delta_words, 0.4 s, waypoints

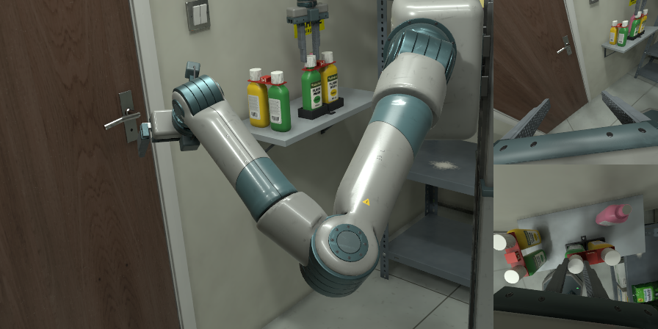R 164 482 2059, 0 100 0, 90 0 44, 36. L -183 442 1203, -30 58 76, 95 11 29, 128. Base. Camera 682, -3 38 93, 100 9 0

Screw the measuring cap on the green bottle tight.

R right 0 cw 55 close 35 L right 0 tipaway 0 B500500500
